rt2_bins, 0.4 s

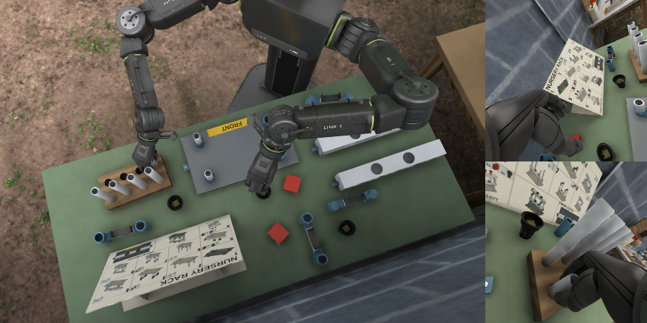R 631 -218 63, 0 0 -100, 100 0 0, 18, tips 13 23 104, 17 54 106, 3 53 105, -11 46 102, -24 48 92. L 552 131 294, 0 0 -100, -100 0 0, 48, tips 13 -9 105, 18 -70 106, 3 -70 105, -10 -70 102, -23 -71 92. Base. Camera 743 190 1215, -22 -12 -97, -46 89 0

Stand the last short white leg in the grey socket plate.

0 127 128 144 127 128 130 246 128 128 128 128 128 128 128 128 128 128 128 128 128 128 128 131 140 121 128 128 117 104 128 128 128 128 128 128 128 128 128 128 128 128 128 128 128 128 128 128
